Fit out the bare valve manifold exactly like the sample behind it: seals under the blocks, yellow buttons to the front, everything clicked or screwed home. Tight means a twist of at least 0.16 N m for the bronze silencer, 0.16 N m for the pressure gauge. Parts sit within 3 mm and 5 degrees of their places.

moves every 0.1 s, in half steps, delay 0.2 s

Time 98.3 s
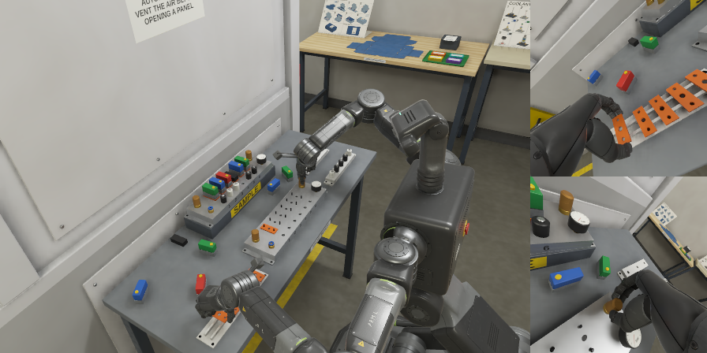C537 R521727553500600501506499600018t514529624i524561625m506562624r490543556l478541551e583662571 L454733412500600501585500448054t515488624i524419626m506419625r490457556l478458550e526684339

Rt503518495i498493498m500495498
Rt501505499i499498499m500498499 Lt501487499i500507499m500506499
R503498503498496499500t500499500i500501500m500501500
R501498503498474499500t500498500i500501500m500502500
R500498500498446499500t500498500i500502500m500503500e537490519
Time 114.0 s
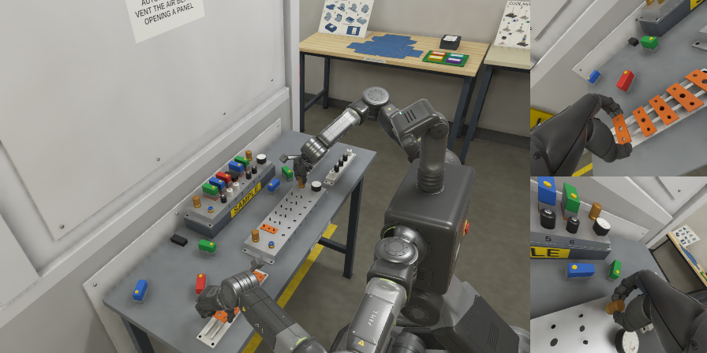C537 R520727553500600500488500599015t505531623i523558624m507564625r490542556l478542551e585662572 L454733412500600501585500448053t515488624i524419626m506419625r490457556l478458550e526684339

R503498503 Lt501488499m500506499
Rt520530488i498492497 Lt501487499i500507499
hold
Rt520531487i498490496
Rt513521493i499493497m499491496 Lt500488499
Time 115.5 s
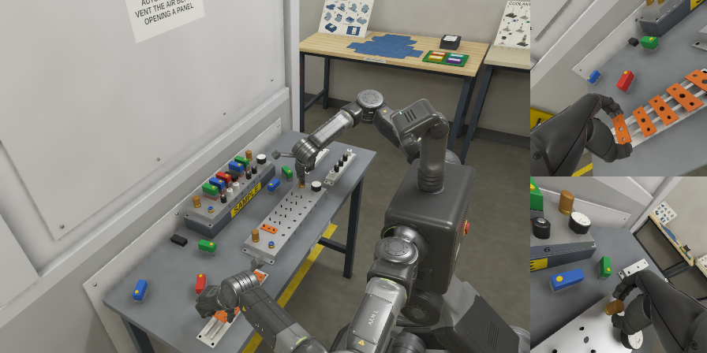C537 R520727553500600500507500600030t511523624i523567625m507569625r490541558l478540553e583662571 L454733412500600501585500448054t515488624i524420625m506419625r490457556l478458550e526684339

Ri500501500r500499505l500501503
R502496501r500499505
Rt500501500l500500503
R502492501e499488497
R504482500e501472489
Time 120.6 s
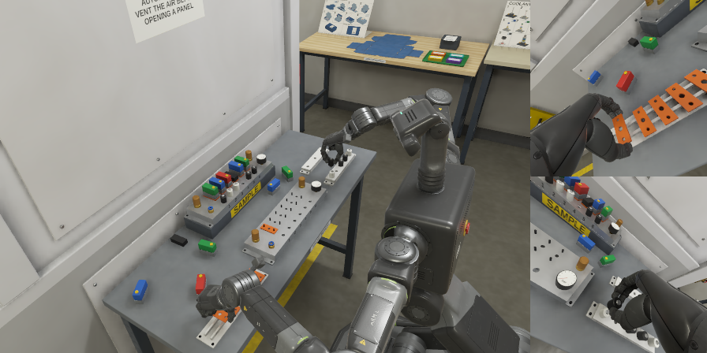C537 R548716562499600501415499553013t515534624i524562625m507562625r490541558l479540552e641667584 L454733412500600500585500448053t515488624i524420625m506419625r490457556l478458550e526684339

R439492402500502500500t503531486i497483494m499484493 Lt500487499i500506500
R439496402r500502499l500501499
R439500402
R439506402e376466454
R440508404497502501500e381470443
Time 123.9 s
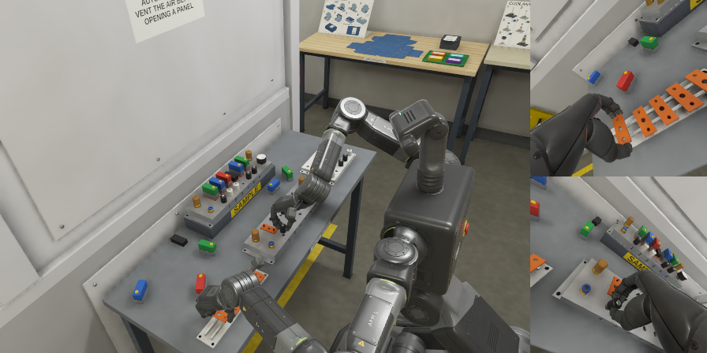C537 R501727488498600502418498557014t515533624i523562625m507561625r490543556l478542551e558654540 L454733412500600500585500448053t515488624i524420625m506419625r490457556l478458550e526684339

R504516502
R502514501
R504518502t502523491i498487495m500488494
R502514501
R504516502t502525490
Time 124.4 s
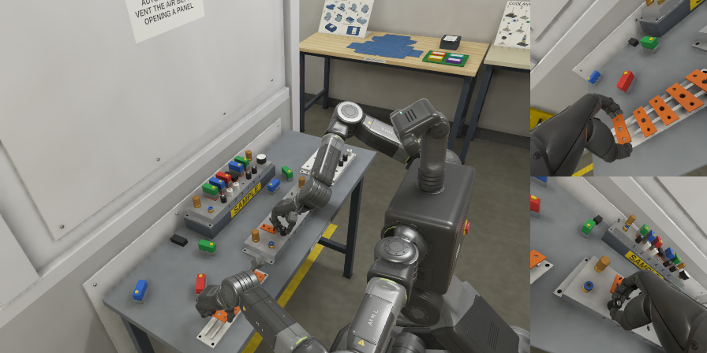C537 R501730488498600502417497556013t515533624i523562625m506561625r490543556l478542551e557659541 L454733412500600500585500448053t515488624i524420625m506419625r490457556l478458550e526683339

R504520502500500500500t503528488i498486495m499487494
R504524502t503531486i498484494m499485493e492522498
R504522502t504532485i498485494e492528503
R504522502e491534505
R504518502e493524501
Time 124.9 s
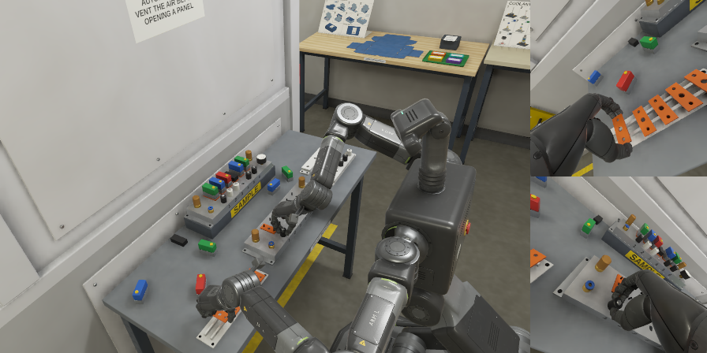C537 R501731487496600502418496557013t514534623i524562625m506561624r490543556l478542551e557661541 L455733412500600500585501448053t515488624i524420625m506419625r490457556l478458550e526684339

R502510501e496514500
R502502501e498504499
R502492501e501494498
R504490502e501496498
R504490502t504528488i497486496m499486494e502496501
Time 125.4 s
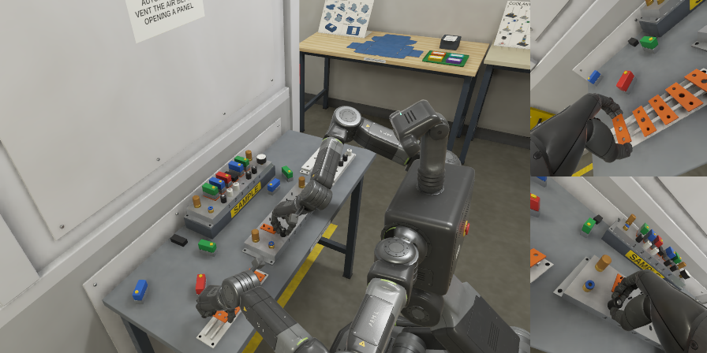C537 R501731487498600502418497557013t515534623i524562624m506562625r490543556l478542551e556663542 L454733412500600500585500448053t515488624i524420625m506419625r490457556l478458550e526684339

Rt504529487i497485495m499485493
Rt504531485i497484494
hold
Rt503523491i498488496m500488495
R502492501t501508498i499496499m500496499
R502494501t500499500i500501500m500501500 L504494502
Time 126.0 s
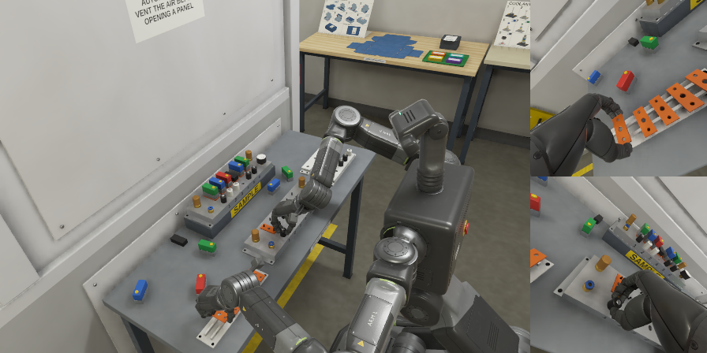C537 R501731488498600502417497556013t515534624i524563625m506562625r490543556l478542551e557662542 L454733412500600500585500448053t515488624i524420625m506419625r490457556l478458550e526684339

Rt500499500i500502500 L504480502
Rt500499500i500502500m500502500 L507464510
R504496502t500499500i500502500m500502500 L516462532
R502494501t500497500i500504500m500504500 L528466559
R502484501t500497499i500503500 L537474583t500488499
R504470502t500496500i500501500m500502500r500499502l500499501 L543478599
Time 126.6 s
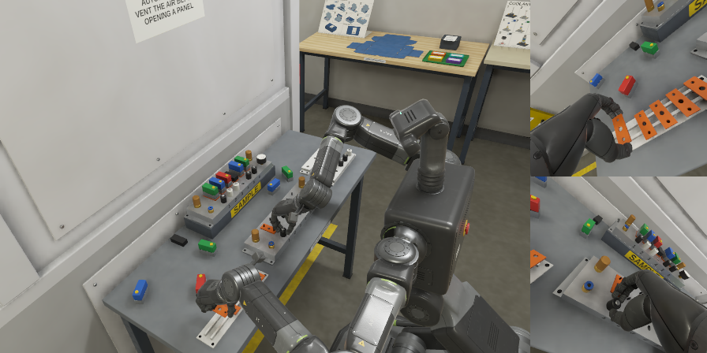C537 R501730488498600502418497557019t515531624i524566625m506564625r490543556l478542551e557662542 L456727416500600500585501448053t515488624i524420625m506419625r490457556l478458550e523684341

R508456510r500500504l501497503 L546482602
R517450521t500496501i499502500m500503500r500499504l501498505 L547482603
R533460548t500496501r500498506 L547482603501500498500e433496564
R550478573r500498505l500500502 L547482603e434488573
R559490593i500501500r500499504l500500502 L546480602e435490580
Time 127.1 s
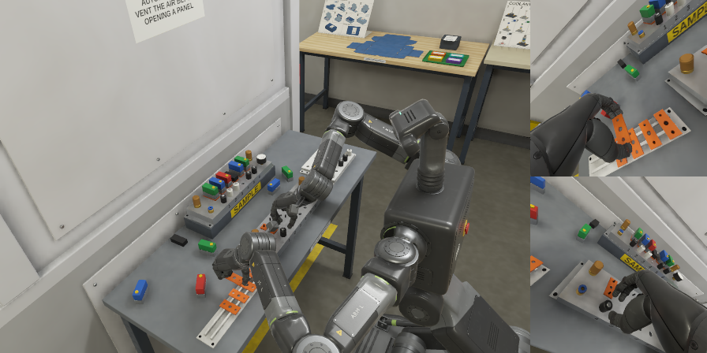C537 R503721490498600502417497556028t515526624i524569625m506568625r490542560l479539555e561657547 L466723440500600500585500448054t515488624i524420625m506419625r490457556l478458550e508684354

R561496596e577496581 L547482603e437494590
R561498596499498497500r500500502l500500502e585498579 L546482600e442492592
R562496595e593502576 L546482600e448486604
R564496595l500500502e601510573 L547488599e455488607
R564496595e608514567 L548492601e462488612
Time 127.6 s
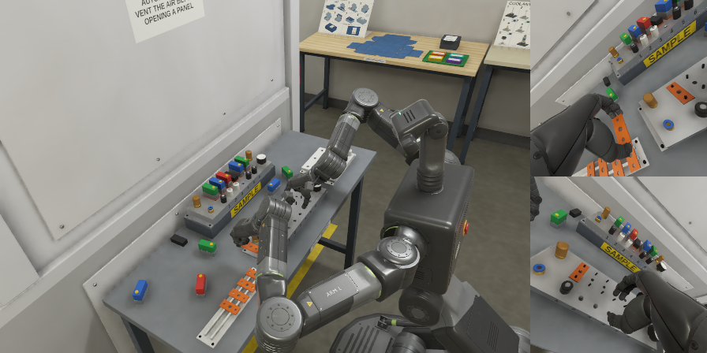C537 R517719513498600501417498556032t514523625i524570625m506570625r490541565l478539558e582657568 L477718466500600501585500448054t515488624i524420625m506419625r490457556l478458550e492681377

R563498597500498500500e618520560 L546498602
R561498596l501500501e623524552 L546504602
R561498596 L545508598
R562498595501500498500 L542516590
R562500595 L533530568
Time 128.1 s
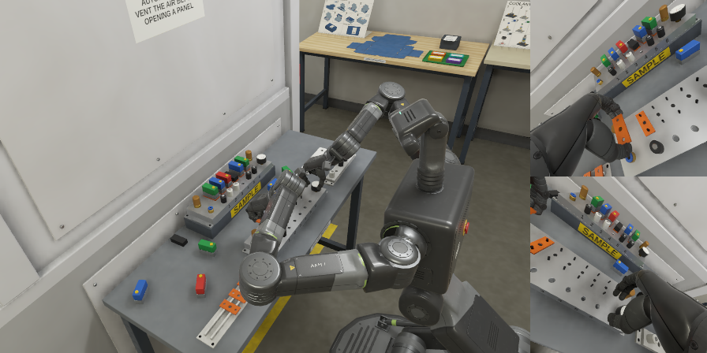C537 R533719538498600501416498555032t514523625i524570625m506570625r490540566l479539559e612662582 L489718492501600501585500448054t515488624i524420625m506419625r490457556l478458550e485679406

R562504595501498498500 L520542542
R560506594 L510544516
R560506594 L504536502
R559506593 L502520496
R559506591498500499500 L499506497
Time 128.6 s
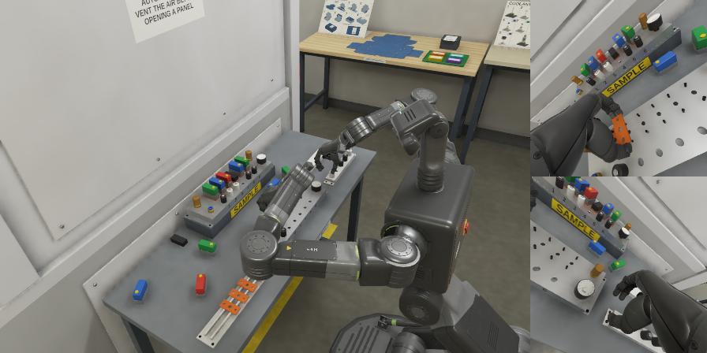C537 R548720563499600501416499554032t514523625i524570625m506570625r490540566l479539560e643674584 L495727505500600500585500448054t515488624i524420625m506419625r490457556l478458550e485684418

R560506594498498499500
R562506595
R560504594
R560504594501500498500
R556504589
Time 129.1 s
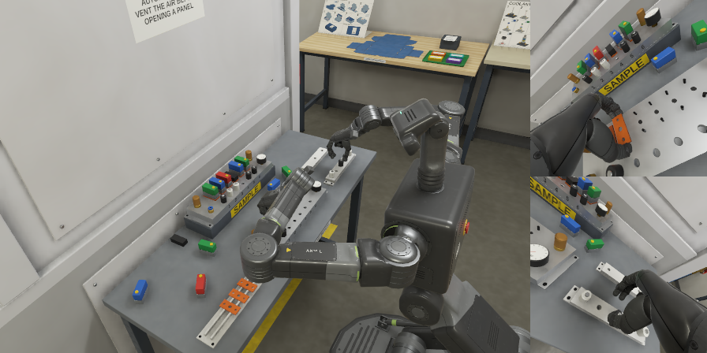C537 R563723587499600500415499553032t515523625i524570625m506570625r490540566l479539560e665684577 L495729505500600501585500448054t515488624i524420625m506419625r490457556l478458550e485685417

R553504581e532520479
R541504560e521518488 Le500494500
R526502538
R513496519
hold
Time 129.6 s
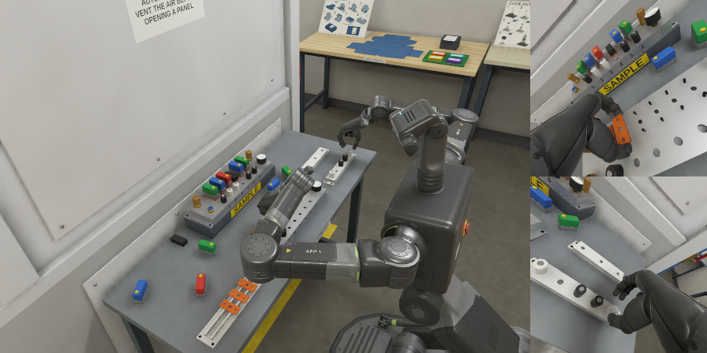C537 R576724607500600500415500553032t515523625i524570625m506570625r490540566l479539560e672688573 L495729505501600501585500448054t515488624i524420625m506419625r490457556l478458550e485684417

hold
hold
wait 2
R498498495 L500498496
R497498492 L501498494
hold
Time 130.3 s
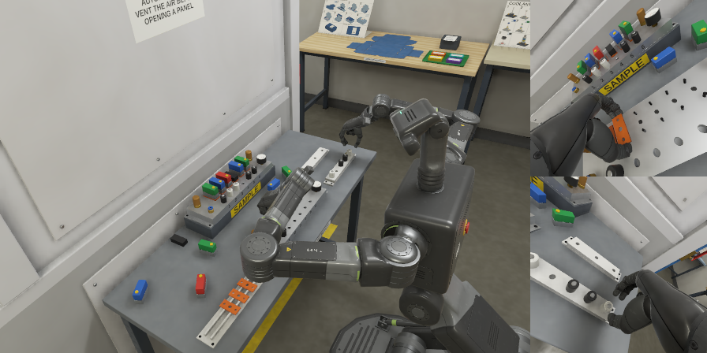C537 R577724608500600500415500553032t515523625i524570625m506570625r490540566l479539560e672688573 L495729504500600501585500448054t515488624i524420625m506419625r490457556l478458550e485684417

hold
R501496498
hold
R501500498 L499500497501498498500
R501506498502498501500 L498506499501496498500
R503518499 L496510500
R503530499 L498512499
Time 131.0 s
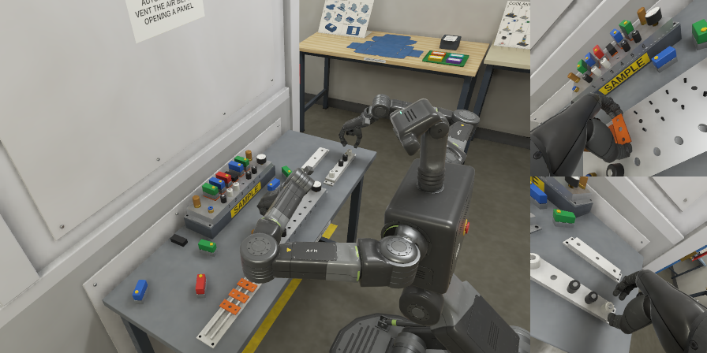C537 R577725608500600500415500553032t515523625i524570625m506570625r490540566l479539560e672688573 L494730504501600501586499449054t515488624i524420625m506419625r490457556l478458550e485685417

R501536498t500506500i500496500m500495500 L499510497
R501528498500500500500i500490500m500490500 L501510498
R501516498t500507500i500489500m500490500 L501506498
Rt500506500i500495500m500494500 L501502498t501487499
Rt500506500m500499500
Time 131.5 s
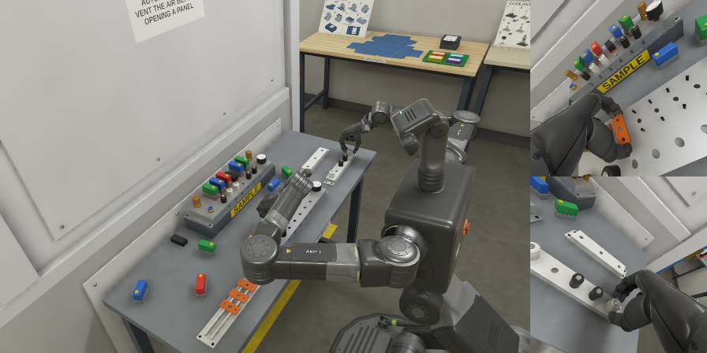C537 R577732608500600500415500552018t515529625i524562626m506562626r490540566l479539560e673688572 L494733504501600501586499449053t515488624i524420625m506419625r490457556l478458550e485687417

Rt501511496i499494498m500495497r500500499l500500499
Rt503522491i498487495m499488494r500500497l500500497
Rt503522491
R499494497t503522491i498487495r500500497
R499486497t503526489i497485494m500487494r500500497l501501498
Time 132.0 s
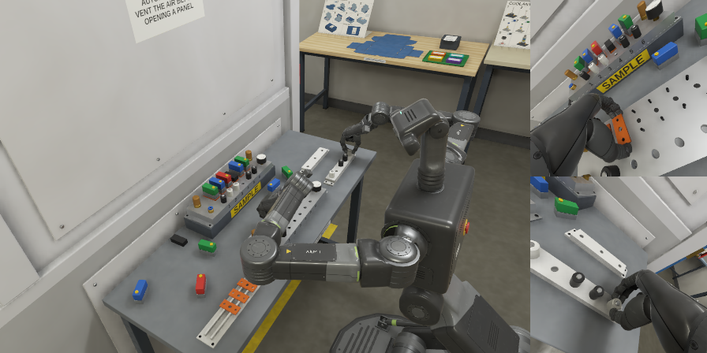C537 R577733608500600500415500552013t515532624i524561625m505560625r490540564l479539557e673688572 L494733504501600501586499449053t514488624i524420625m506419625r490457556l478458550e485687417

R499478497t503528488i497484494m500486493l501501498
R502472496t503529488i497483494r500500497l501501498
R502470496r500500497l500500498
R501472498t503528489i497484494l500500498
R501482498t503526489i497485494m500487494r500501497l500500498
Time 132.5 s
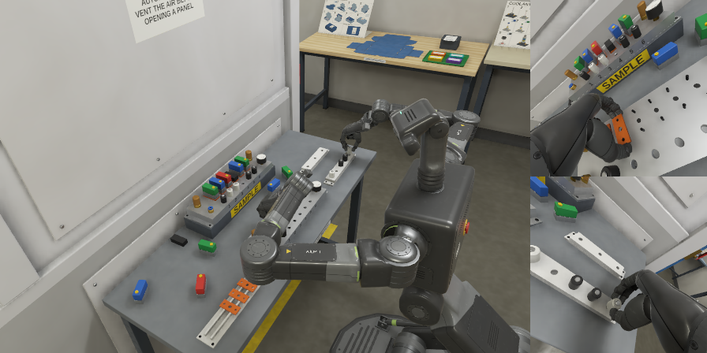C537 R577728608500600500415500552013t515533624i525560625m506560625r490540560l479540554e672688572 L494733504501600501586499449053t514488624i524420625m506419625r490457556l478458550e485687417

R499490497t503524491i497486495m500488495l500501498
R499494497t503522492i497487495m500489495
Rt503521492i497488495r499501499l500501499
Rt503520493i497488496m499490496l500501499
R501496498t502519493i497489496r499501499 Lt502489499i500505500m500504500
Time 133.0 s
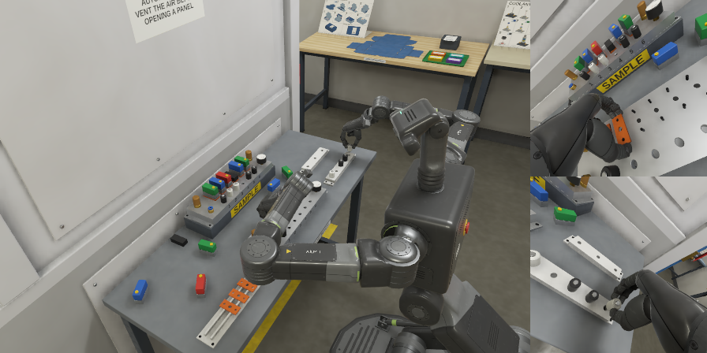C537 R577726608500600500415500552013t515532624i525560625m506560625r490541557l478541552e672688573 L494733504501600501586499449053t514488624i524420625m506419625r490457556l478458550e485687417

R501482498t502520493i497488496r500501499 Lt501495500i500502500m500502500
R500462496 Lt500501500i500499500m500499500
R489454480t503521492i498487495m500490495 Li500499500
R476458461 Lt500502500i500498500m500498500
R460470433 L499496497t500502500i500498500m500498500
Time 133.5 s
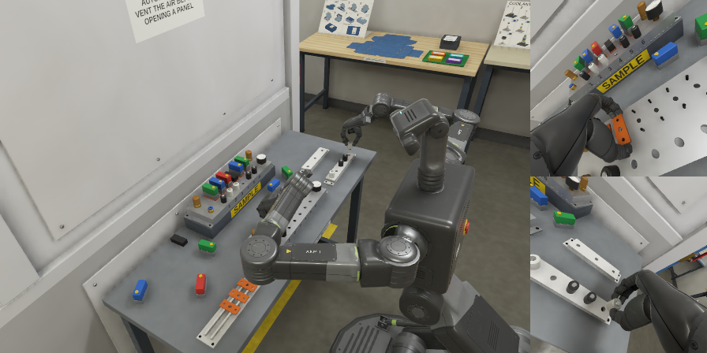C537 R576721607500600500415499552013t515532624i524561625m506560625r490542556l478542551e671687573 L494733504501600501586499449056t514490624i524418625m506418625r490457556l478458550e485687417

R447480414t502524491i497486495m500489495r500501500 Lt500505500i500495500m500495500
R441490403500502500500t503526490i497485495m500488495 L499486497r500501502l500501501
R438492399t503528489i497485494m499487494 L502474496t500501500i500498500m500499500r500502506l501502505
R438492399t503527489 L501454494t501503500i500496500m501496500r500502504l500502504
R440492400t503526490i497486494m499488494e428458527 L497440488r500502507l501501506e501484498
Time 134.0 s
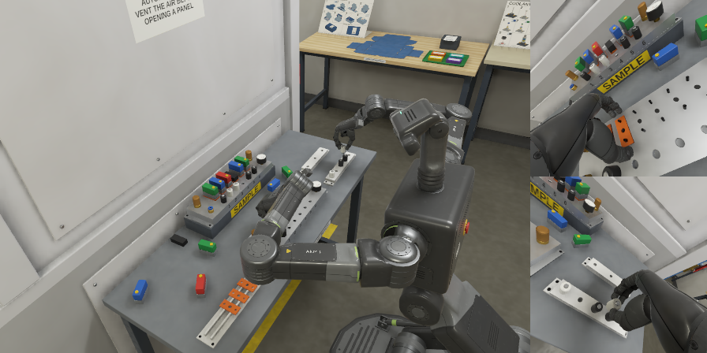C537 R563716587500600501415499553013t515532624i525560625m506559625r490543556l478542551e662682579 L494730504501600501586500449066t514494624i524413626m506413625r490458558l478459552e485685417

R440492400t503524491i497487495m500489495e418450524 L485442465e499468464
R438492399499502502500e407448521 L475456434r500500505l501500504e499472429
R439492397t503523491m500490495e394450515 L465472409t500501500r500500502l500500502e503484402
R439492397e387450507 L462482397e510498388
R440494400e378450497 L460490391e518504379
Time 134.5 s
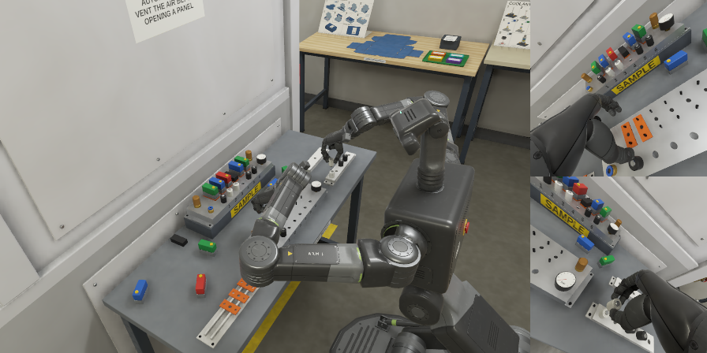C537 R548715562499600500416499554013t515532624i524560625m505559625r490543556l478542551e640670584 L489719493501600501586500449071t515496624i524410626m507410625r490460566l479461559e485680405

R438494399500502500500 L458494390l500500501e529508379
R440498400 L460504391500502500500e540512380
R440500400 L459512393e548514386
R439506402501500503500 L459516393e557514385
R441508403 L461518394e564512395
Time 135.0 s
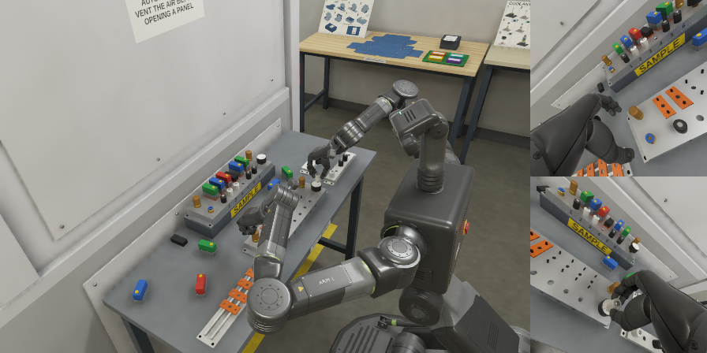C537 R532715537500600500416499555013t515532624i524560625m505559625r490543556l478542551e608658580 L479719466501600501586500448072t515497624i524410626m507410625r490460566l478461560e493682374

R441510403499502502500 L461518394499500502500
R441510403 L461516394
R441512403 L461518394497502501500
R442514405e403500418 L460516396
R448516412 L463518404
